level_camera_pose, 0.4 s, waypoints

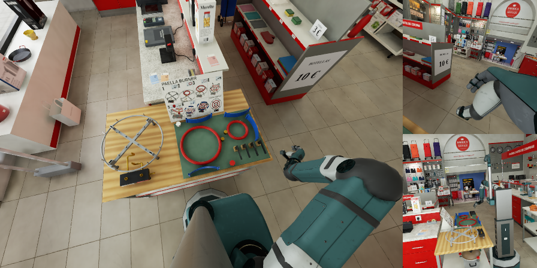R 537 811 257, 1 83 56, 94 -19 28, 49, tips 15 15 124, 21 79 125, 4 79 125. Base. Head 77 66. Camera 921, 0 91 41, 100 0 0
R634703314501583556594481528049t500500500i500500500m500500500 B500500500 E500500

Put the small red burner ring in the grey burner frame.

R625697351484577561594493533050m500499500
